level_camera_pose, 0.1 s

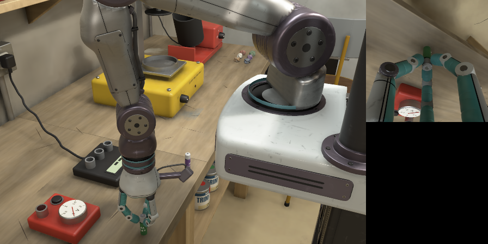R -79 521 536, 0 100 0, -38 0 -93, 12, tips 0 -12 123, 11 6 122, -11 6 123. Camera 566, 0 49 87, 100 0 0
R480630384500600500462500407012t500500500i500500500m500500500

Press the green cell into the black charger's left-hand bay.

R480631384500600500462500407000t500510494i487493492m513492492
